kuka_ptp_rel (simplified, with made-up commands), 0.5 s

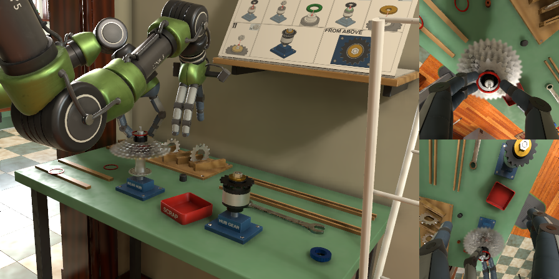R joints -23 21 99 10 -81 167, 584 12 200, 0 0 -100, -79 -61 0, 126, tips 0 -75 146, 12 74 147, -12 74 147. L joints -6 3 114 16 -81 157, 521 141 155, 0 0 -100, 85 -53 0, 36, tips 0 27 145, 12 -26 147, -12 -26 147. Torso joints 733. Base. Camera 50 -757 435, 58 76 -28, 80 -60 5

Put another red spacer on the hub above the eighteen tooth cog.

L: PTP_REL {A1 0.02, A2 0.06, A3 -0.57, A4 0.04, A5 0.50, A6 -0.17}
L: GRIP(21.4)
